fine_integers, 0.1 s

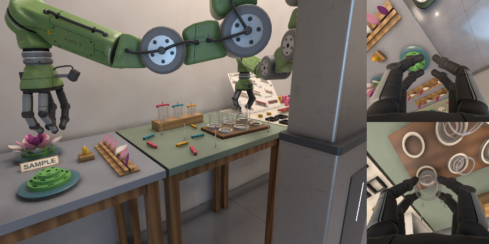R 502 -408 903, 0 1 -100, 44 90 0, 36, tips 18 -25 146, 18 27 146, -18 25 146, -18 -24 146. L 319 513 1007, 0 0 -100, -80 60 0, 16, tips 18 16 146, 18 -16 146, -18 -16 146, -18 16 146. Base. Camera -314 540 1149, 80 -54 -26, -56 -82 -4
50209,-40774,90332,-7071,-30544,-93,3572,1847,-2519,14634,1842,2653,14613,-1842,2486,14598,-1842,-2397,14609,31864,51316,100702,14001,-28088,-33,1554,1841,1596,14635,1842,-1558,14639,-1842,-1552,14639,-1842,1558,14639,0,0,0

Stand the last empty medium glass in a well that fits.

50098,-40865,89056,-7220,-30432,-12,2124,1782,-1353,14310,1842,971,14116,-1842,1007,14190,-1842,-952,14201,31888,51328,100688,13997,-28083,-27,1581,1841,1592,14640,1842,-1643,14605,-1842,-1638,14605,-1842,1643,14605,7,7,0
